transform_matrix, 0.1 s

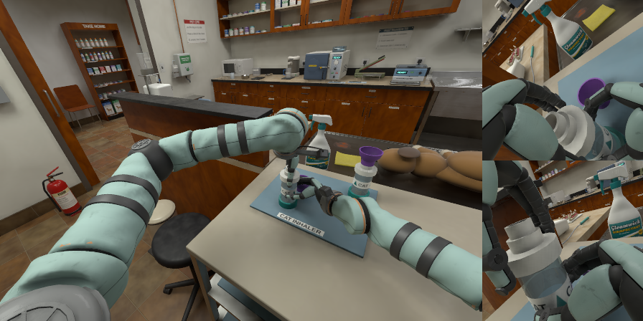R 589 219 61, -16 91 -38, 98 20 7, 40, tips 13 11 105, 18 64 105, 4 63 105. L 585 223 116, 0 -1 -100, -94 -34 1, 69, tips 13 1 104, 18 -80 105, 4 -80 105. Base. Camera 136 55 449, 69 52 -51, 57 -82 -7
right matrix: -0.135 0.978 -0.157 0.589 0.358 0.196 0.913 0.219 0.924 0.067 -0.377 0.061; gripper: 0.040; thumb: 0.013 0.011 0.105; index: 0.018 0.064 0.105; middle: 0.004 0.063 0.105
left matrix: 0.341 -0.940 -0.004 0.585 -0.940 -0.341 -0.007 0.223 0.005 0.006 -1.000 0.116; gripper: 0.069; thumb: 0.013 0.001 0.104; index: 0.018 -0.080 0.105; middle: 0.004 -0.080 0.105
base: 0.000 0.000 0.000

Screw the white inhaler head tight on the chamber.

right matrix: -0.133 0.978 -0.158 0.590 0.359 0.196 0.912 0.219 0.924 0.065 -0.378 0.059; gripper: 0.025; thumb: 0.013 0.037 0.099; index: 0.017 0.048 0.102; middle: 0.004 0.056 0.103
left matrix: 0.718 -0.696 0.001 0.586 -0.696 -0.718 -0.004 0.222 0.003 0.002 -1.000 0.116; thumb: 0.013 0.002 0.105; index: 0.018 -0.081 0.105; middle: 0.003 -0.080 0.105
